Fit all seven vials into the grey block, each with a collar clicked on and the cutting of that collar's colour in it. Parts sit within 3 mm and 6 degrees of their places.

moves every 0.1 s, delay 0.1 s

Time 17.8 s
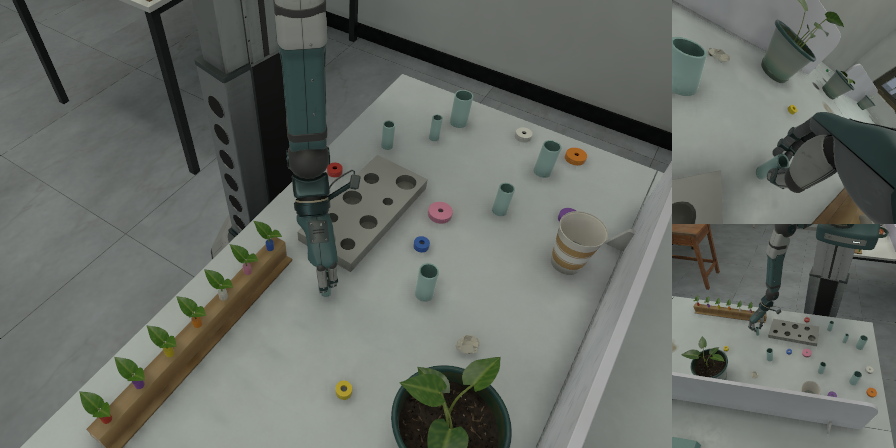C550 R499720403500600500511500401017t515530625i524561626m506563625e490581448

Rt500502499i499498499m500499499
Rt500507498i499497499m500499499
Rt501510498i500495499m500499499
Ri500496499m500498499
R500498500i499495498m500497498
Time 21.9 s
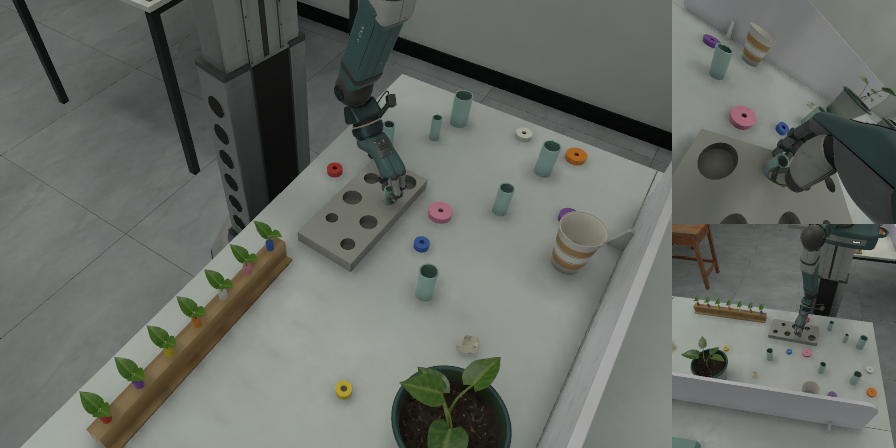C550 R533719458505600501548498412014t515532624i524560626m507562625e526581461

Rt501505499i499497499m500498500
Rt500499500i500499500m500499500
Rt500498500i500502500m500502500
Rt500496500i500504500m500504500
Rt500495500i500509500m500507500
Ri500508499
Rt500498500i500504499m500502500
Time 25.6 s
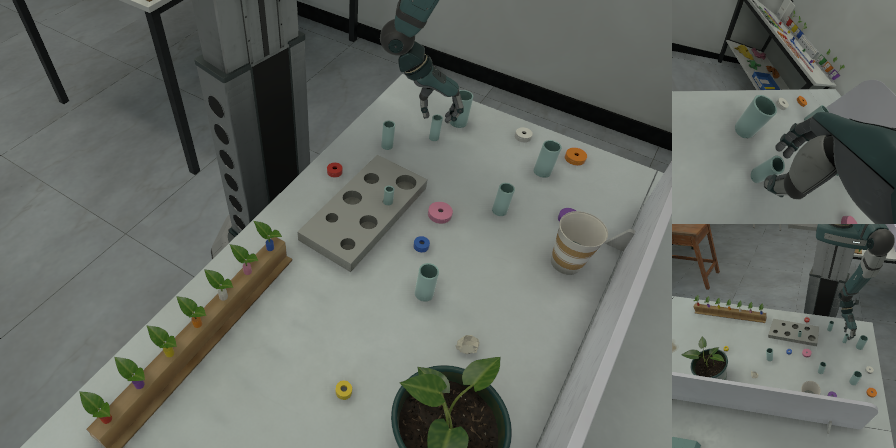C550 R567717519500600500598500481037t515521625i524572625m507573625e564579516

R500508500
hold
hold
Rt501507500i500496500m500495500
hold
Ri500496500m500495500
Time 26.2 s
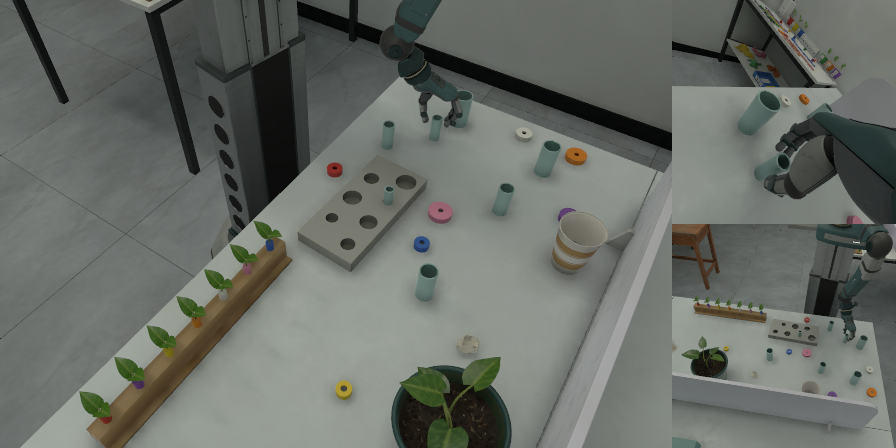C550 R567719519500600500598500481035t515522625i524572625m507572625e563582516

Rt500505500i500496500m500495500
Rt500505500i500496500m500495500
Ri500496500m500495500
Rt500499500i500496500m499500500
Ri500496500m500500499
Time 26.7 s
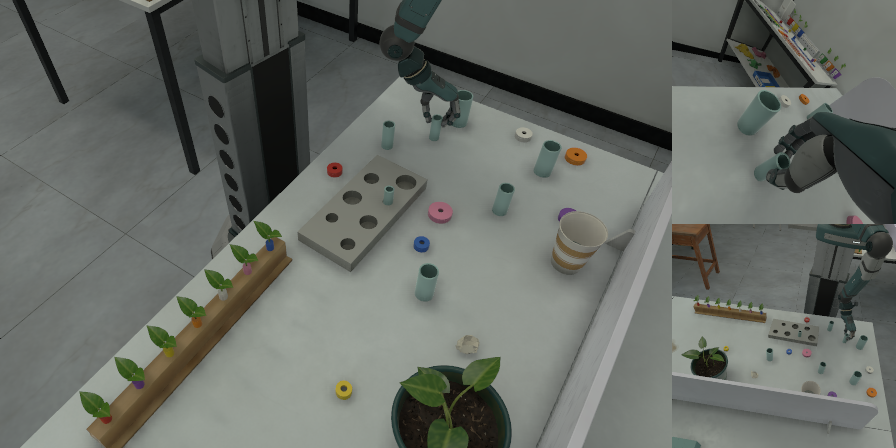C550 R567719519500600500598500481021t516529625i524565625m507565626e563582516

Ri500495500
Rt500503499i499500500m500499499
Rt500508498i499500499m500497499
Rt500509498i499499499
R500499500t500507499
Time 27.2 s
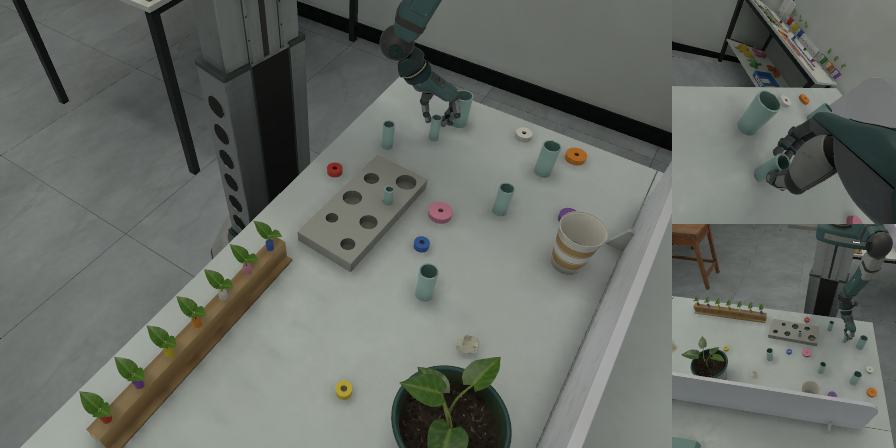C550 R567719519500600500598500481021t515528624i524563625m506565625e563582516

R499492499i500497499m500496499
R497484497500501500500t500507498i499496499m500495499
R488478487500505500500
R478478476500509499500
R469482467500514499500t500508498
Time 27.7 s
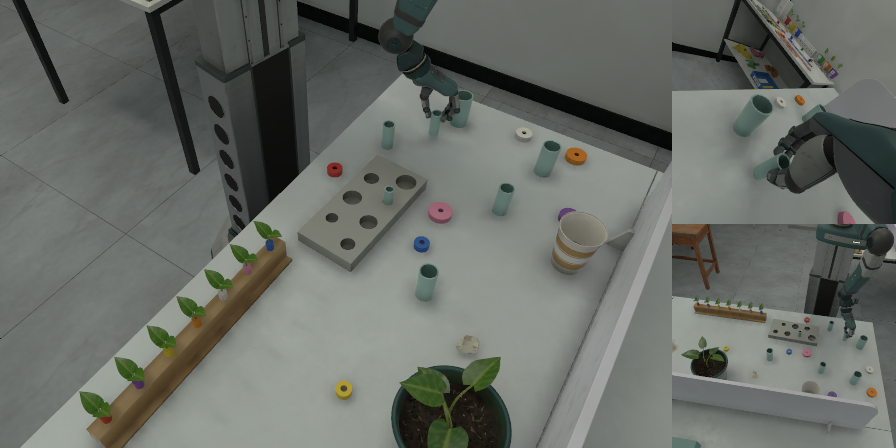C550 R565714517500600500598500478019t515530624i524563625m507565625e564577513

R465488462499517498500t501509498i500496499
R463493460499518498500t501510498m499495498
R464496461498518498500m499494498
R465497462498519498500
R465497463498519498500t500510497i499495499
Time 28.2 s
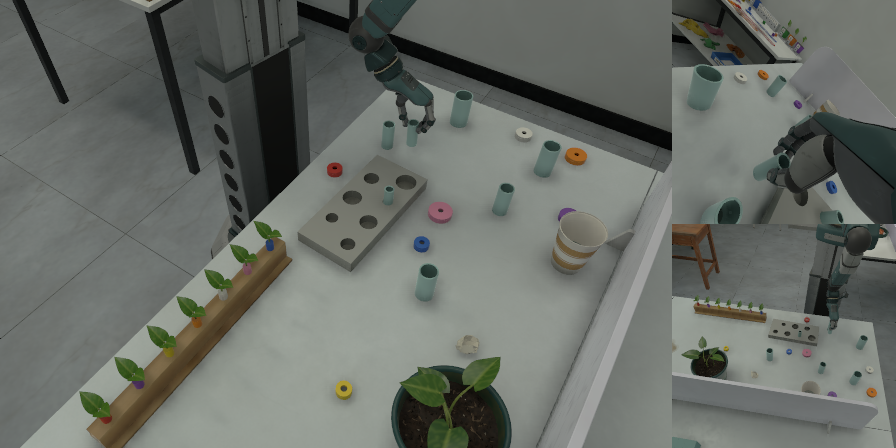C550 R548707498503600498587496451019t516530624i524563625m506565625e555577490

R466497464498519498500
R466497464497519498500
R467497464497519498500
R466497464497519498500
R465497464497519499500
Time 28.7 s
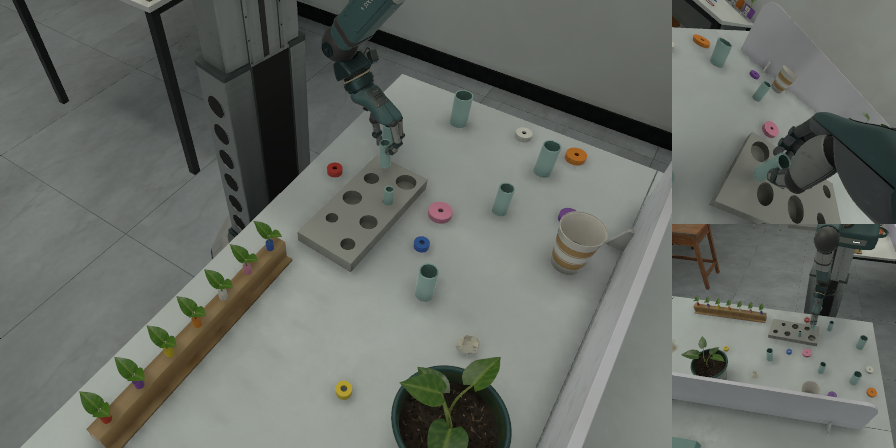C550 R530706479506600493564491424018t515530624i524563625m506564625e535580467

R464497463497519499500
R463497461497519499500
R463499460498518500500
R464503462498516500500
R467507467499514500500
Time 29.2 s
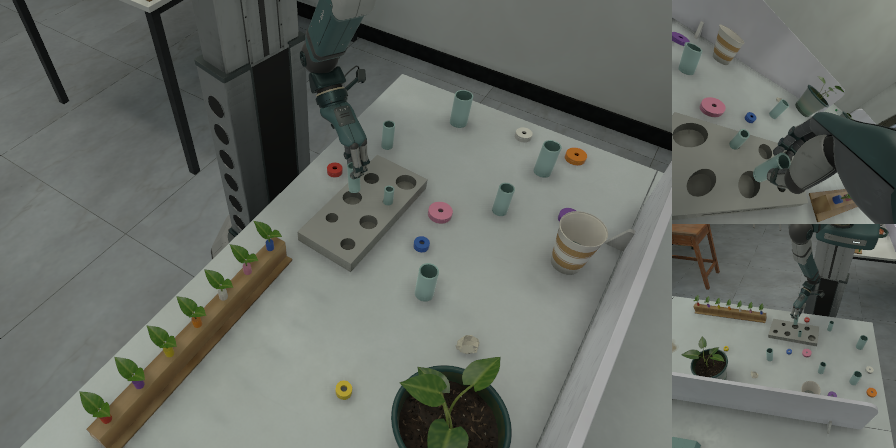C550 R512704459505599487534486407018t515530624i524563625m506564625e511578452

R477510477499510500500
R487511487499505500500
R494508495t500508498i499497499
Rt499506499m500496498
hold
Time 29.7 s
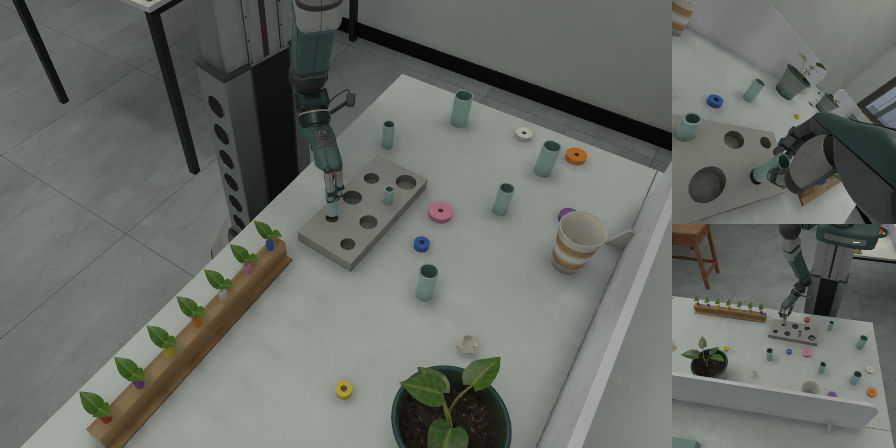C550 R502709449503599485520484403018t515530624i524563625m506564625e498580449

Ri500497499
R500500500t500508498
R501503500499499501500
R501505500497498502500
R501506500498498501500
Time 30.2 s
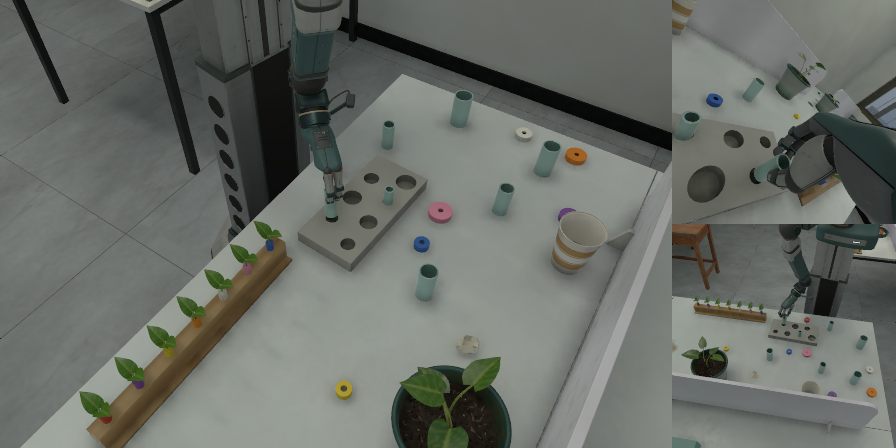C550 R502710448503599484521484403019t515529625i524562625m506564625e498581449

R500506500
R500504501
R500503501502500501500
R501502498506499502500
R501503495509499502500
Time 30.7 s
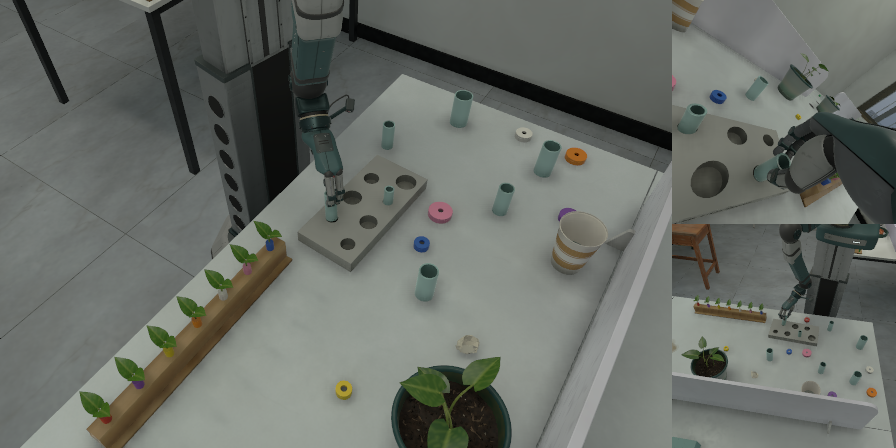C550 R502712449502599484523484404019t515530625i524562625m506564625e498584450

R501506494509500502500
R501508494507500502500
R501509496504500501500
R501509498502500501500
R500506499
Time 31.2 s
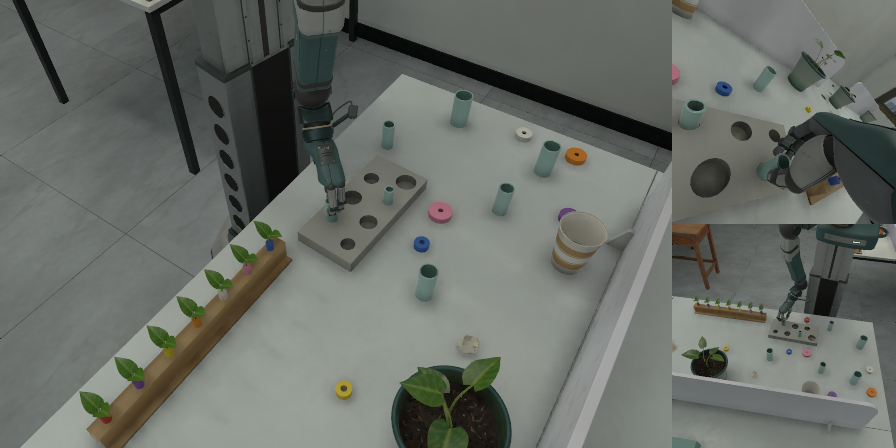C550 R502716446499600496524497403019t515530625i524562625m506564625e498580449

R500502500
R500500501500500500500
hold
R500500500t500505499i499498500m500497499
Rt500502500i500499500m500499500
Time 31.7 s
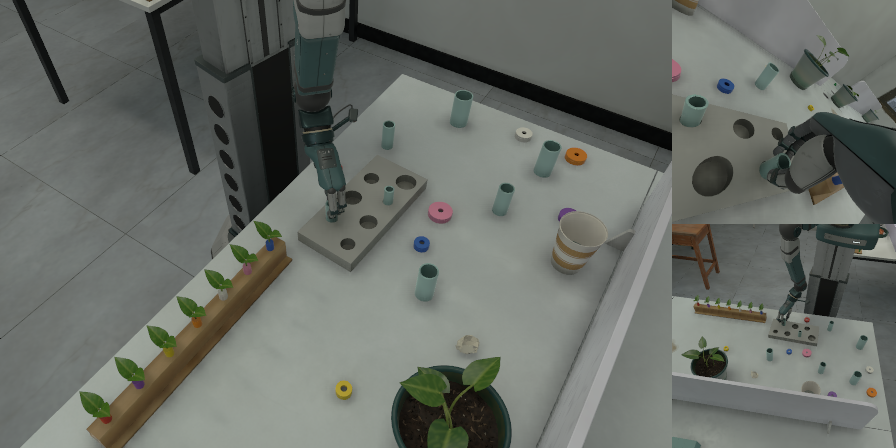C550 R503717446498600497524498403019t515530625i524562625m506564625e498581449

Rt500499500i500501500m500501500
Rt500497500i500503500m500503500
Rt500495500i500505500m500505500
hold
Ri500504500m500502500
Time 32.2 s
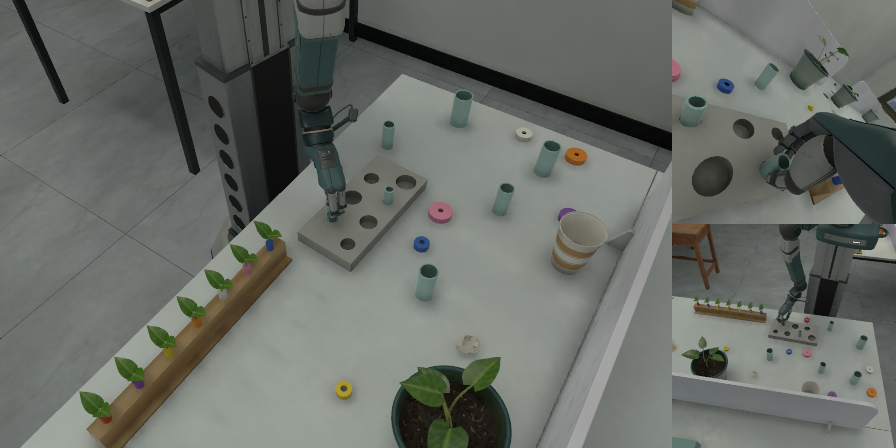C550 R503717446498600497524498403025t515527625i524565625m506567625e498581449

hold
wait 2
R500499500
R500491500
R501483500
R505481498500499500500
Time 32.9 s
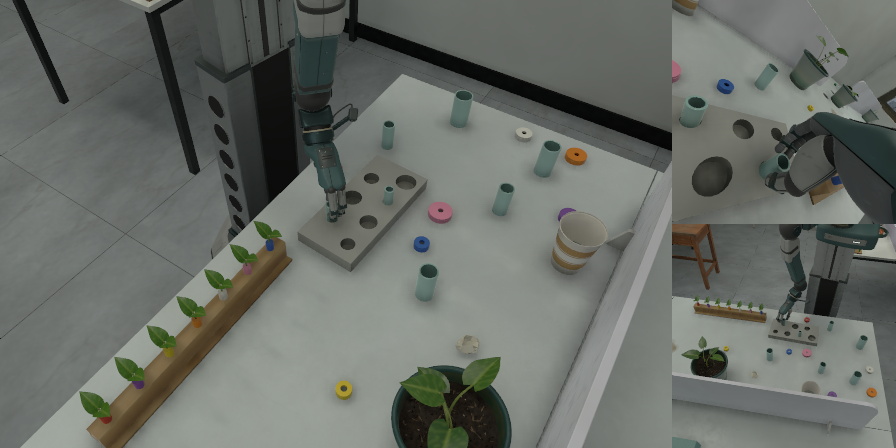C550 R502716446498600497524498403031t514524625i524569625m506570625e498580449

R512484496500497500500t501495499i500505500m501505500
R527491492501493500500t501493499i500508500m501507500
R541500487501489500500i500507500
R550508485501488500500t500496500
R553514484501489499500
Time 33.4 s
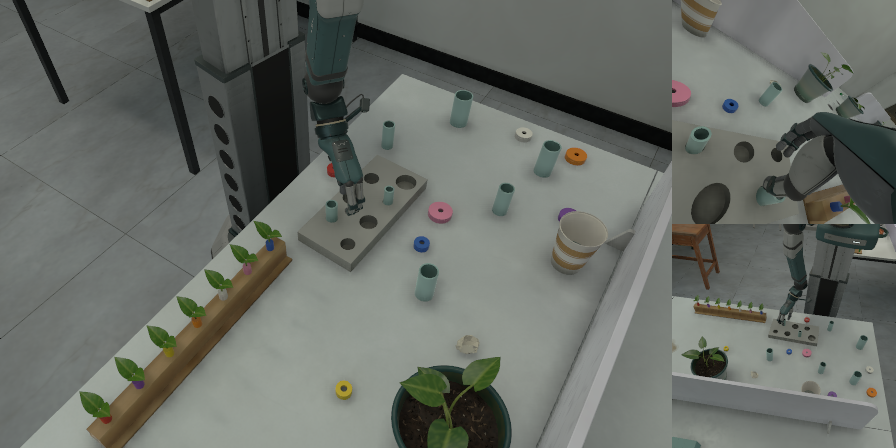C550 R513710443499600498533498406042t515518624i524576625m507575625e507572450

R554517484501490499500
R552518485501491499500
R549518486501492499500
R544518488501493500500
R532515492500495500500
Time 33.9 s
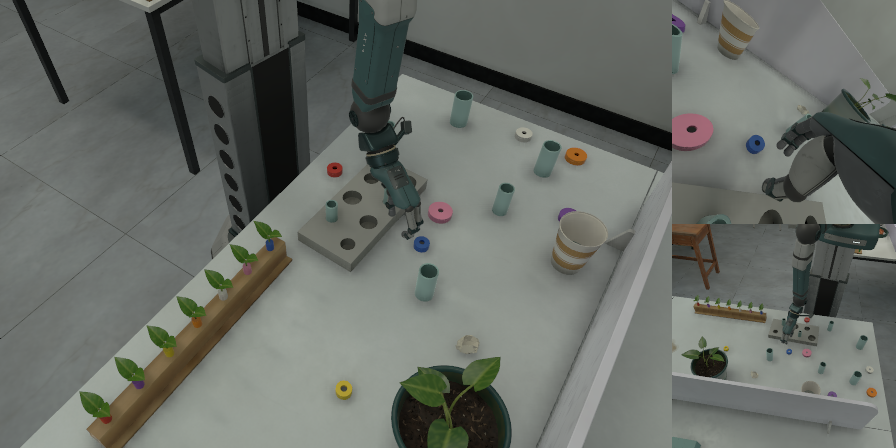C550 R540719434500600500550500413045t515516624i524577625m507576625e522578458

R520512495500497499500
R509507498
hold
hold
hold
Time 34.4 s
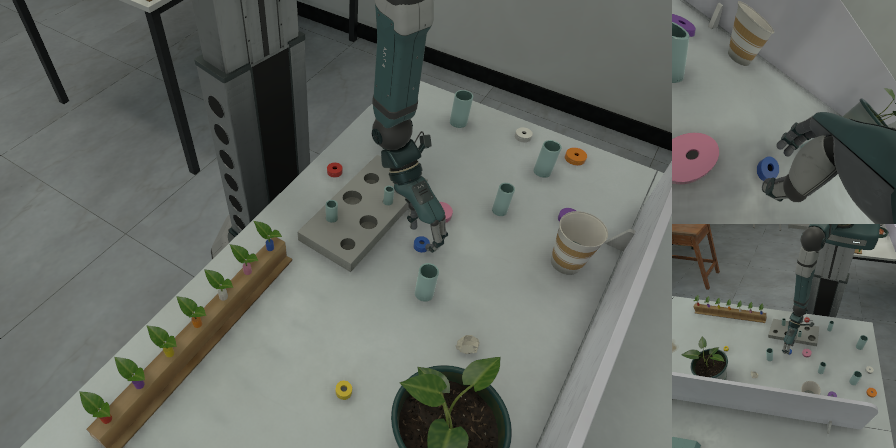C550 R550724432500600500554500416045t515516624i524577625m507576625e526584461

R500503500
R500506500
R500510501
R500511500
R500512500
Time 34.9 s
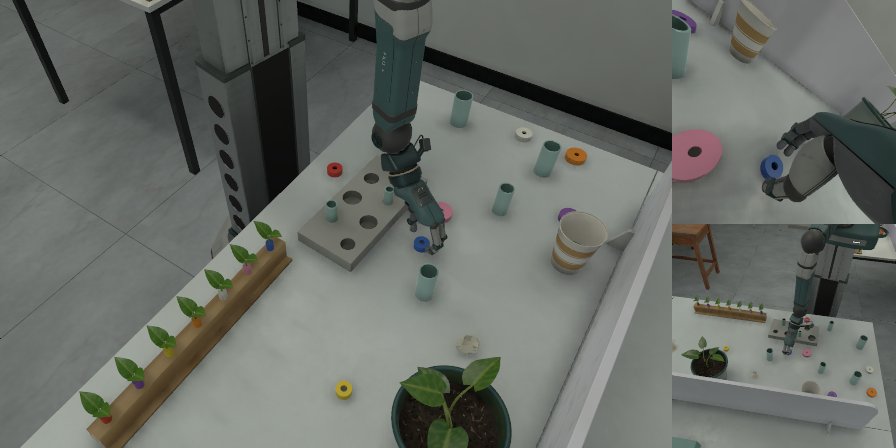C550 R550727432500600500554500416045t515516624i524577625m507576625e526586462

R500510500
R499506501
hold
hold
Rt500506500i500495500m500495500
hold
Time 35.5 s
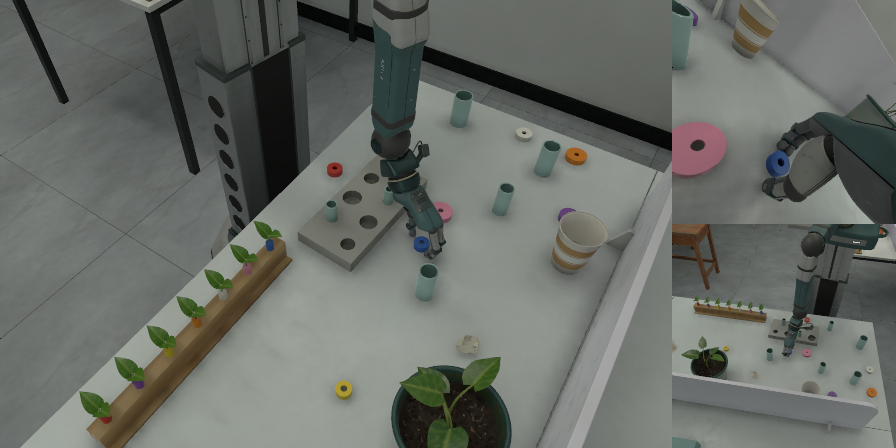C550 R550731432500600500554500416045t515516624i524577625m507576625e525590463

Ri500495500m500495500
Rt500504500i500495500m500495500
Rt500504500i500495500m500495500
Ri500495500m500495500
Rt500504500i500495500m500495500
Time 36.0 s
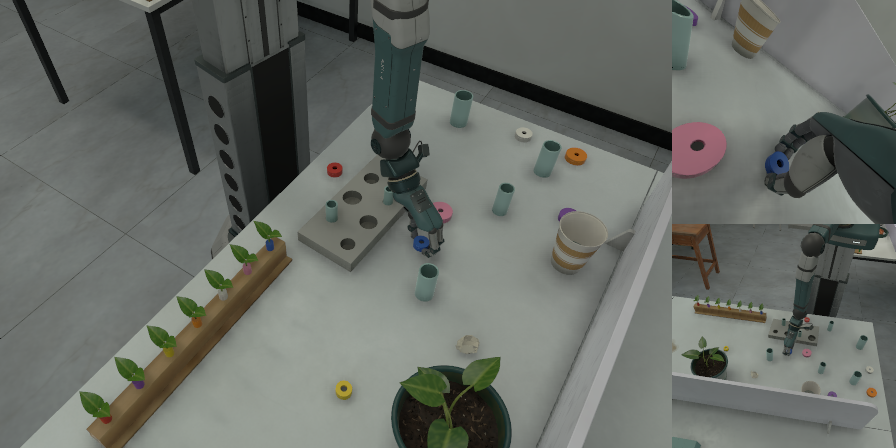C550 R550731432500600500554500416030t515524624i524569625m507568625e525590462

Rt500499500i500495500m499500500
Rt500502500i500499500m500499500
Rt500507499i499499499m500498499
R500499500t501509498i499499499m500496499
R499493500t500506499m500497499
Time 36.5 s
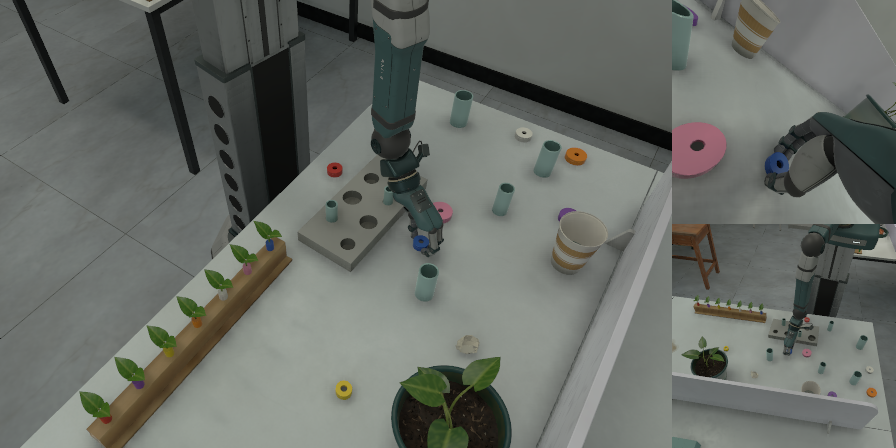C550 R550731432500600500554500416028t515524625i524567625m507567626e525590462

R497485500t500506499i500496500m500496499
R487477504499502500500i500496499
R475473508498504499500
R464474512497506498500t500507499
R456477514496508498500t501508498
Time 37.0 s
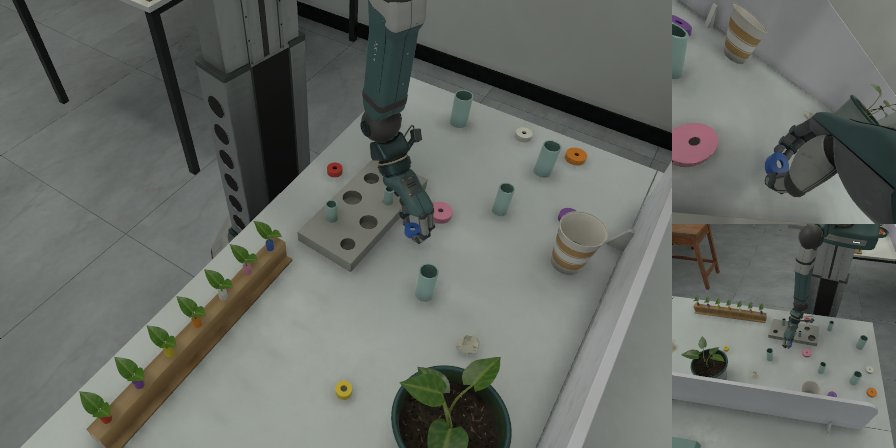C550 R542720434501600498551498414027t515524625i524566625m507567626e524581459

R453481515495509498500t501509498i499496499m499495498
R452483515494510498500
R451484515494511498500
R451486515495512498500
R454488514496512499500
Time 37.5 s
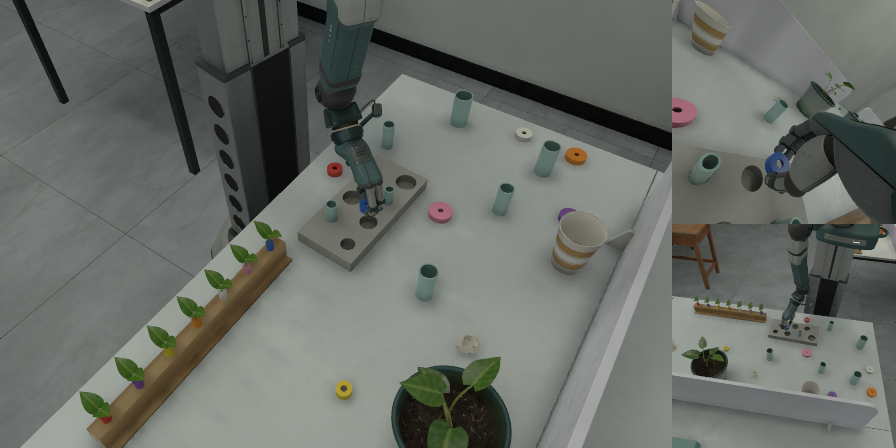C550 R518710442505599488534487407027t516525624i524566625m506566625e512576453

R459491513497511500500
R470496509498508500500
R480501506499505500500
R490502503500503500500
R496501501
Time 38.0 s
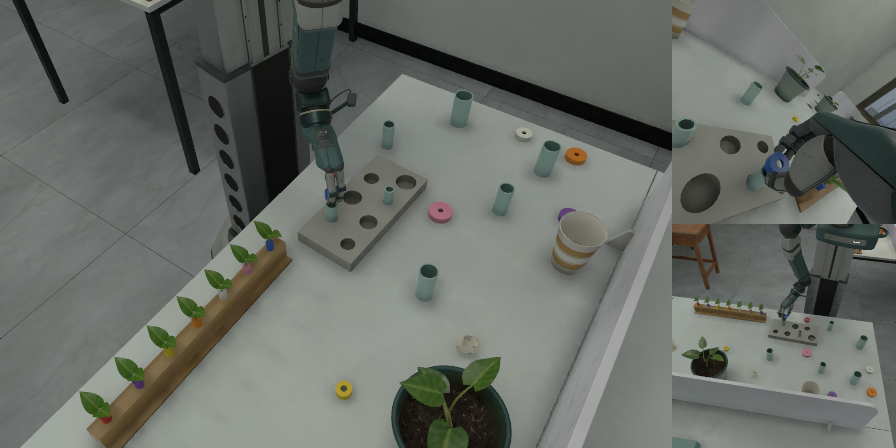C550 R502708447504599484520483403027t516525624i524566625m506566625e498579449

hold
hold
R500506499
R500511499
R500511499t499509498m500496499
R500508500
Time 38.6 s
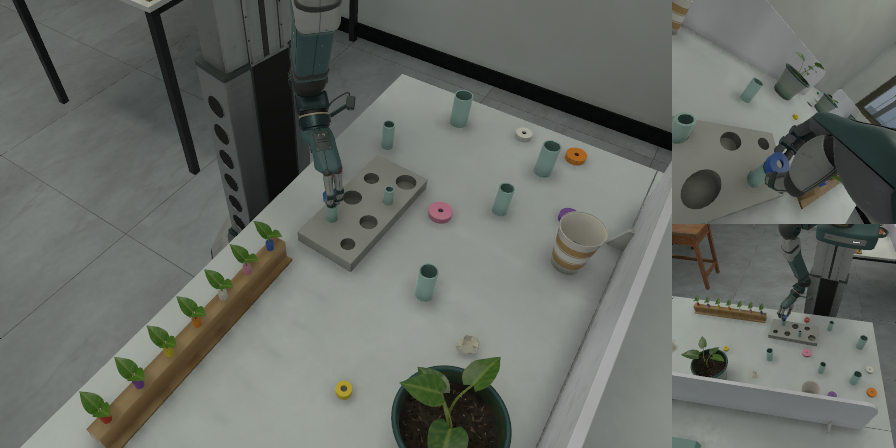C550 R502710447504599484519483403027t516525624i524566625m506566625e497581449

R500504498501500501500
R501503497503500501500
R501503496507500501500
R501503497510500502500
R500504498510500502500
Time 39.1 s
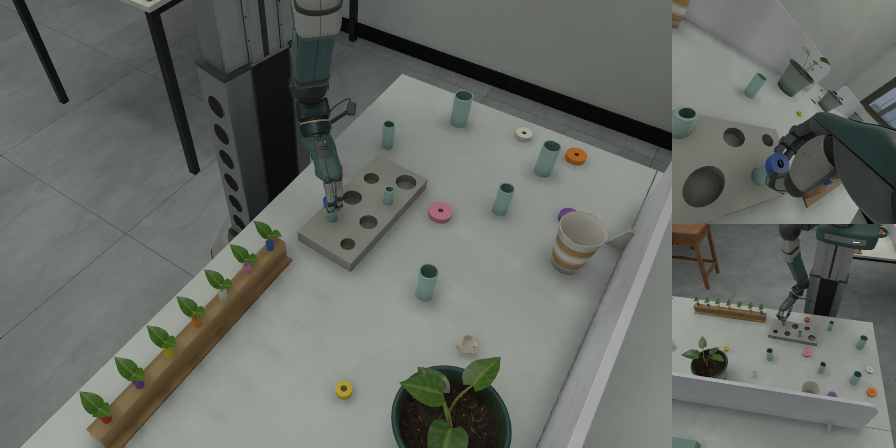C550 R502713446502599489520489403027t515525624i524566625m506567625e497581449

R500504499508500502500t500506499i500497500m500497499
Rt500502500i500499500m500499500
Rt500499500i500501500m500501500
Rt500497500i500503500m500503500
Rt500495500i500505500m500505500
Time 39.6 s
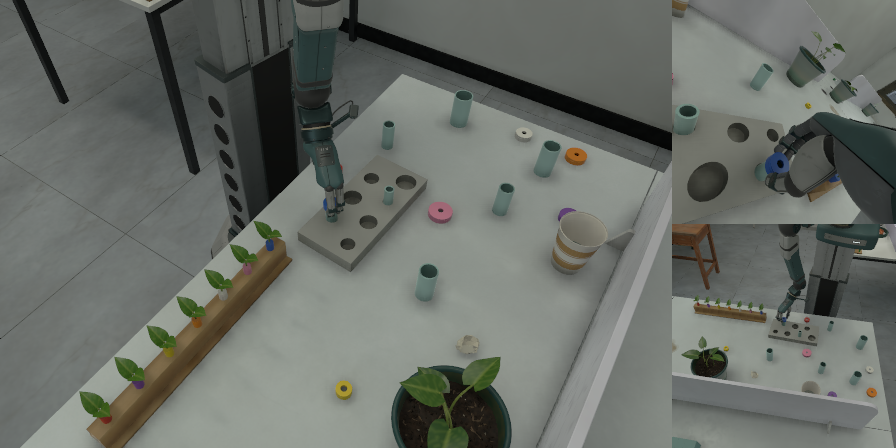C550 R502714446500600500520500402028t515524625i524567625m506567626e498577448

Rt500495500i500506500m500507500
Rt501498500m500505500
Rm500502500
hold
R500495500
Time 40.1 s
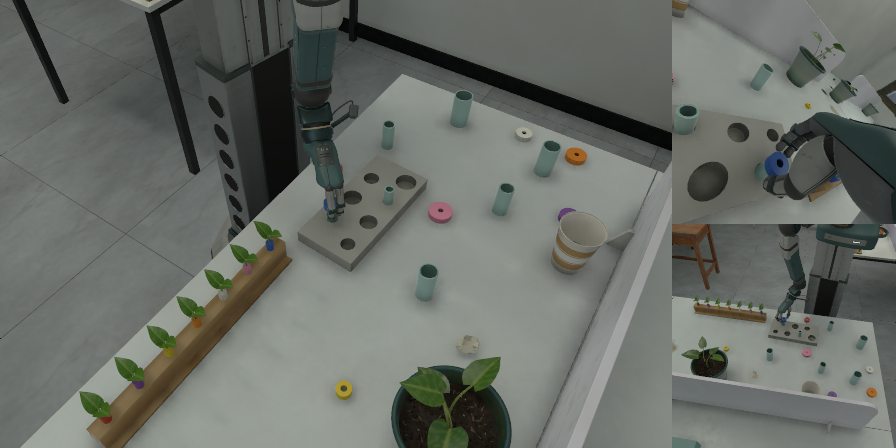C550 R502714446500600500520500402039t515520624i524573625m506574626e498577448

R500490501
R499487501
R499487502
hold
R500497501
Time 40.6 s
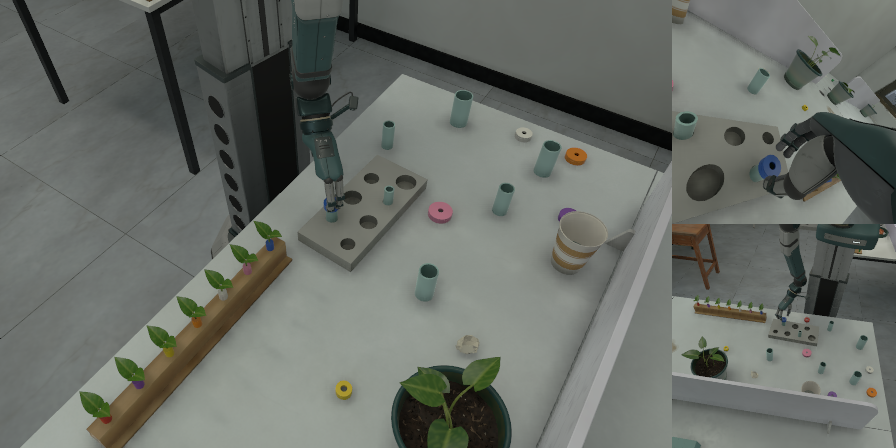C550 R502709446500600500520500402039t515520624i524573625m506574626e497572448

hold
Rt500513500i500488500m500487500
hold
Rt500513500i500487500m500487500
Rt500503499i500498499m500498499
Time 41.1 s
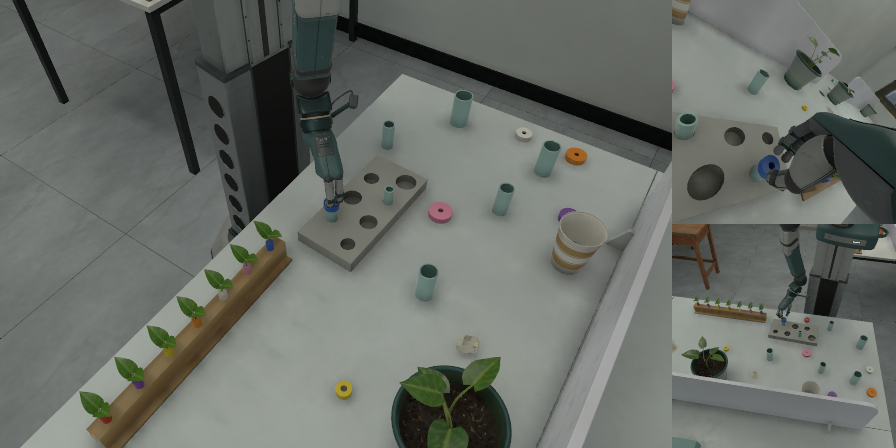C550 R502709446500600500520500402018t515530625i524564626m506563626e498572448

Rt500506498i499496499m500496498
Rt500500499i500498499m500498499
Rt500504499i499496500m500496499
Rt500505499i500496499m500496499
hold
Rt500499501i500501500m500501501
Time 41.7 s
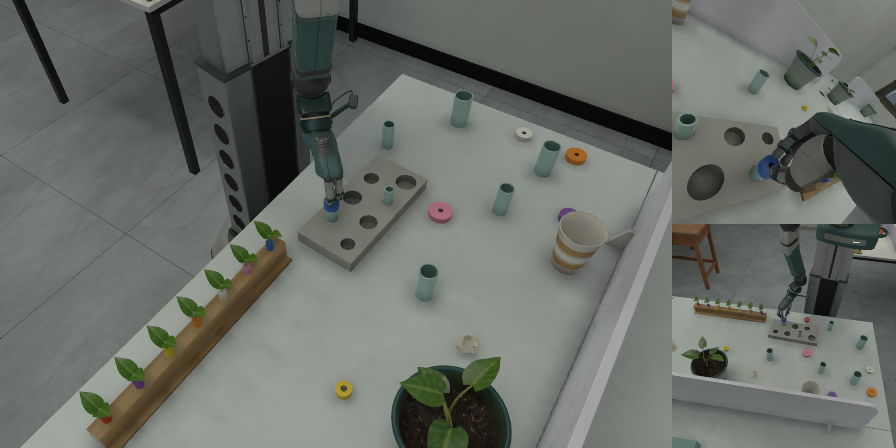C550 R502709446500600500520500402006t515536623i523558625m506557624e498572448

Rt500497501i500501501m500501501
Rt500497501i500502501m500502501
R500502500t500501500m500499500
R500505499t500498501m500501501
R500507500t500502500i500499500m500499500
R500508500t500499500i500500501m500501500
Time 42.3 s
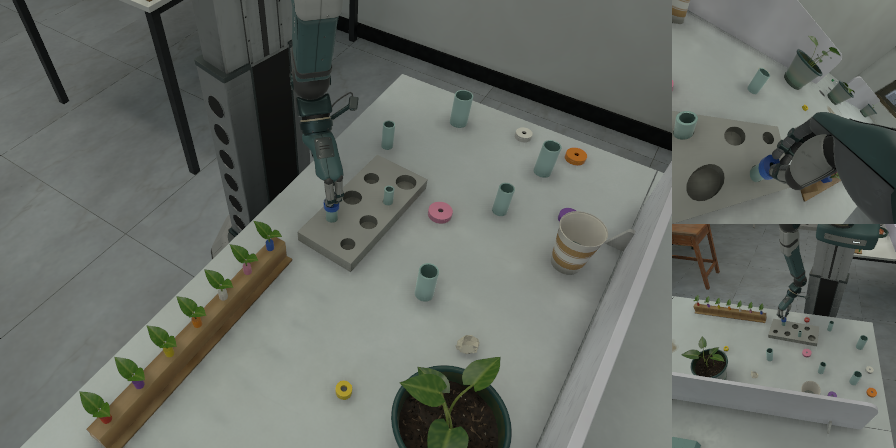C550 R502710446500600500520500402007t515536624i523558625m506557625e497573448

R500508500
R500509500t500499500
R500511501i501502500
R500513501t500501501
R499514501t500501501i501504501
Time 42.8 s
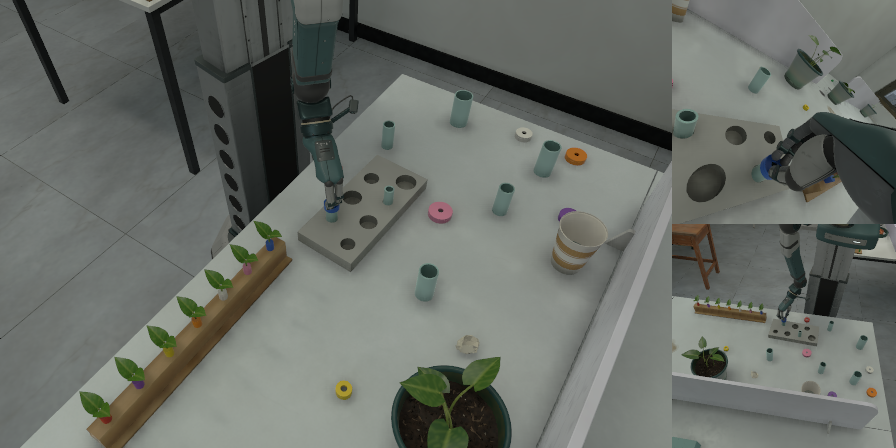C550 R502711446500600499520499402007t515534624i523556625m506557625e498575448

Rt500502500i500501500
R500509500
R500499500t500499500i500502501
R500494500i500503501m500502500
Rt500498501
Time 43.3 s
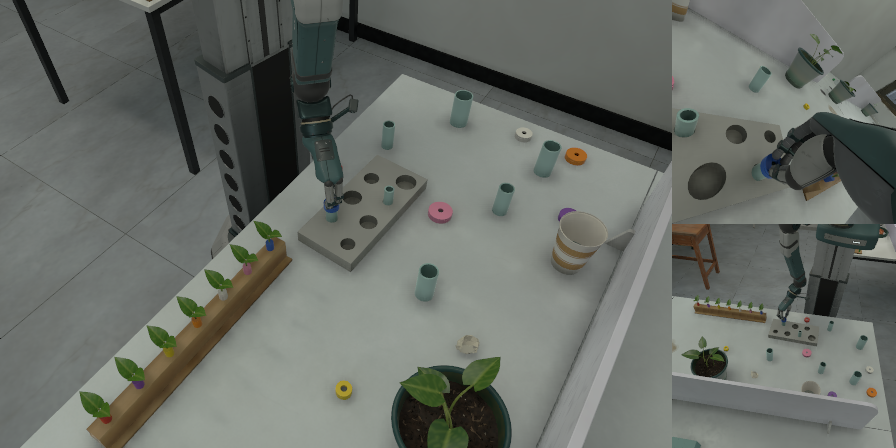C550 R502711446500600500520500402008t515535624i523558625m506558625e497574448

R500497501t500498500m500502500
hold
hold
R503496506500499500500
R507492514500497500500t500494500i500507500m500506500
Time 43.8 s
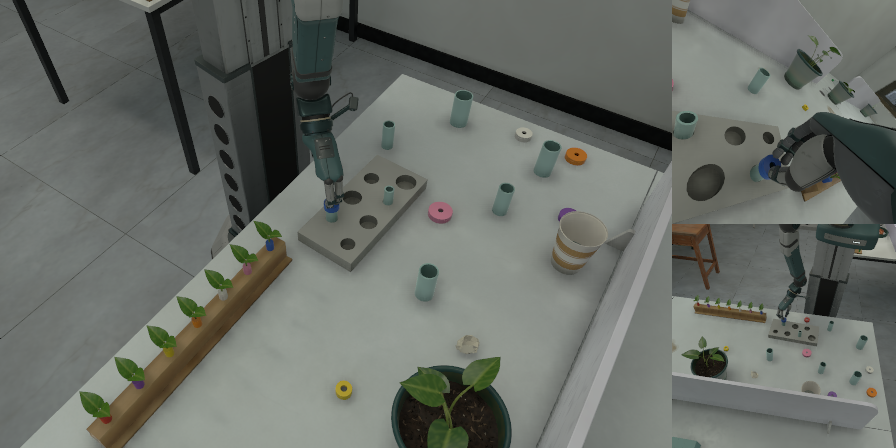C550 R502710446500600500520500402012t515533624i523560625m506560625e497573448

R515493527500493500500t500486500i500515500m500515500
R522496539500489500500
R525498546500486500500
R527500548500484500500t500496500
R527501548500483500500
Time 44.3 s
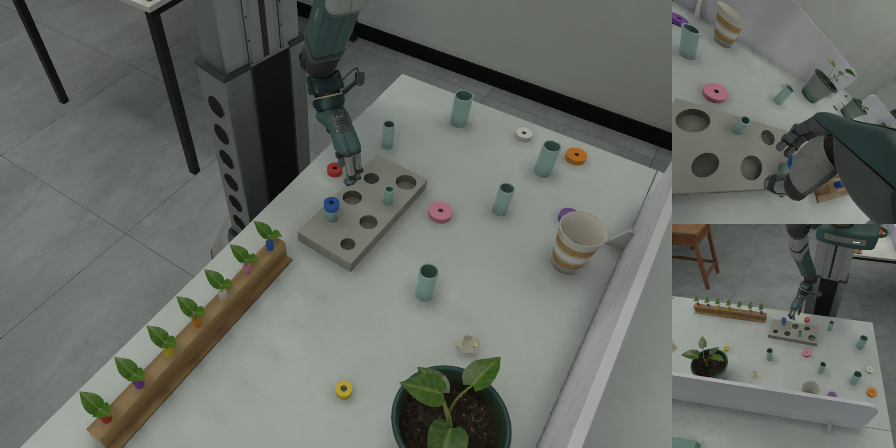C550 R511707464500600500537500407039t515520624i523574625m506575625e510575452

R526502548501482500500
R525502546501481500500
R524502542500481499500
R522502540500481499500
R522501538500481499500
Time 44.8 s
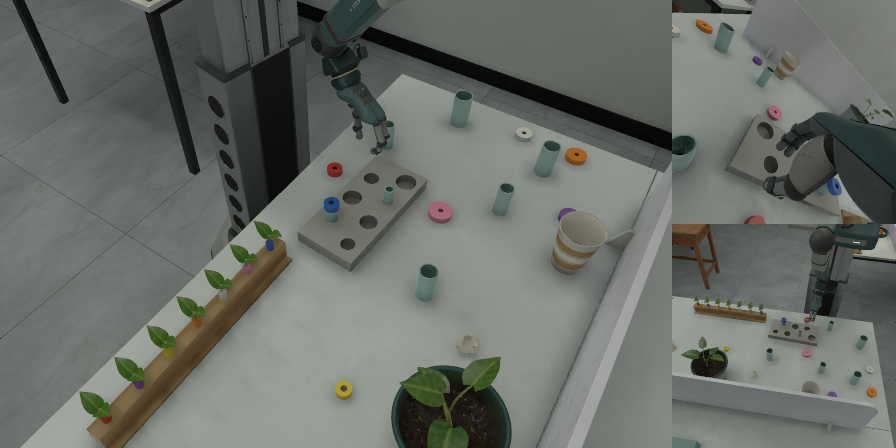C550 R524708488500600500566500425041t515519624i523575625m506575625e534582466

R521502537501481500500
R520503536501481500500
R518504533500482500500
R516504530500484500500
R512505523501489500500
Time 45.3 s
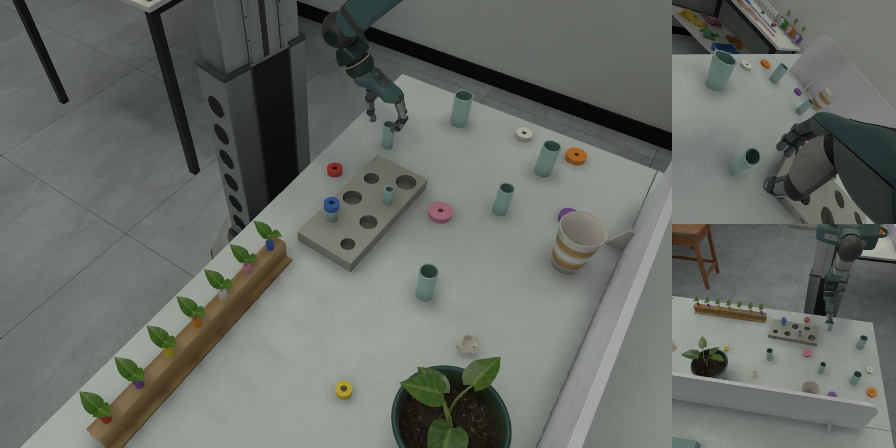C550 R534709506500600499588500452041t515519624i523575625m506575625e552585489

R508506515501493500500
R504504507
R501501502500499499500
hold
hold
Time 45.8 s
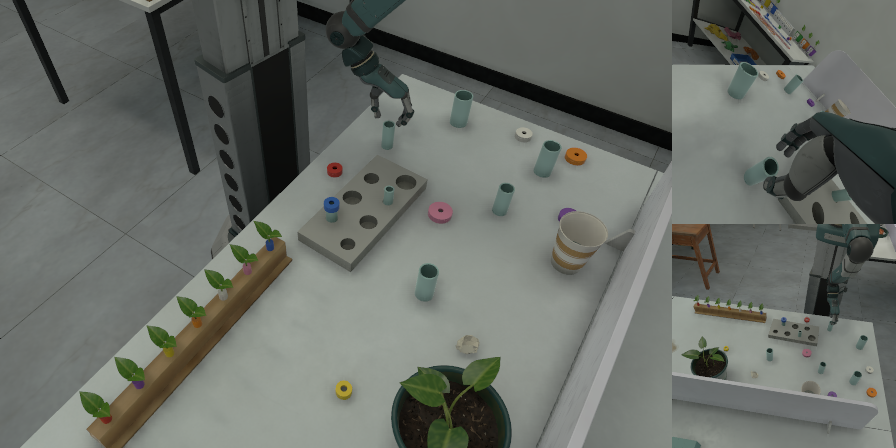C550 R537711511500600500592500460041t515519624i523575625m506575625e557587498

R501505501
R501510501500499500500
R501512500
R500512500
R500512500
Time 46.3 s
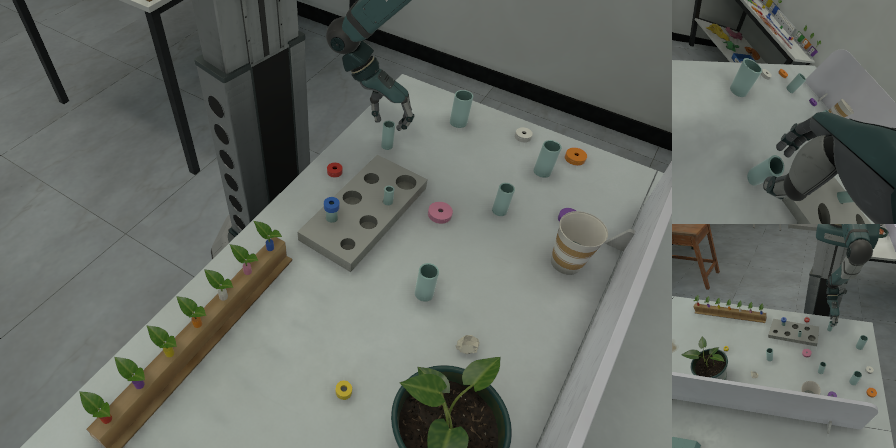C550 R537715512500600500592500461041t515519624i523575625m506575625e557590499

R500510500
R500506500
hold
R499500500
Rt500506500i500495500m500496500
hold
